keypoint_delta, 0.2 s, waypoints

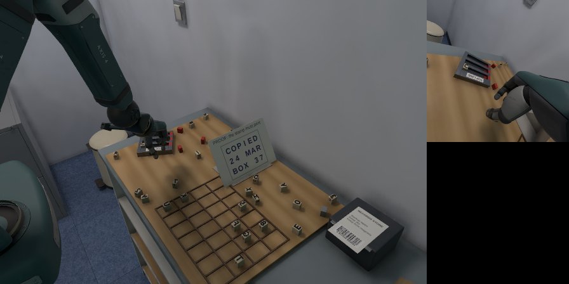R -203 562 756, 2 100 1, 41 -2 91, 15, tips 15 26 125, 15 67 126, 7 44 74. Base. Camera 655, -4 58 81, 100 6 0

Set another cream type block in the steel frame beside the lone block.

R606495395464495559486493529t500500500i500499500m500500500 B500500500
